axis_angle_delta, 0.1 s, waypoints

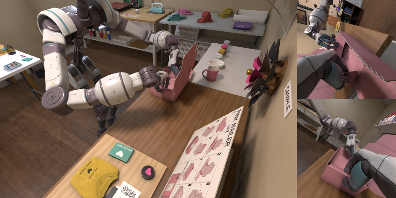R 724 -88 77, 3 24 -97, 8 97 24, 24, tips 22 37 152, 29 79 153, 6 84 153. L 771 137 55, 67 -3 -74, 5 100 0, 0, tips 21 -47 152, 30 -65 154, 7 -64 153. Base. Camera 1052 -806 698, -38 64 -67, 88 47 -6

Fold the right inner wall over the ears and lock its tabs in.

right position: -0.2 0.3 -2.7; rotation: -0.99 0.06 0.10 4.9; gripper: 2.1; thumb: 0.0 0.2 0.0; index: 0.0 -0.2 0.0; middle: 0.0 0.1 0.1
left position: 0.0 0.0 -0.1; rotation: -0.15 0.88 0.45 0.9; thumb: 0.4 -2.0 -0.8; index: -0.1 1.4 -0.6; middle: 0.0 0.5 -0.3
base: 0.0 0.0 0.0
